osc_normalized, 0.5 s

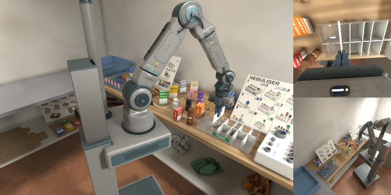R 496 -79 918, 0 0 -100, 35 -94 0, 2. Base. Camera -185 -644 1450, 37 81 -46, 91 -42 -2

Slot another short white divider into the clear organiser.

[0.003, -0.018, -0.042, 0.003, 0.001, -0.024, 1.00, 0.000, 0.000, 0.000]
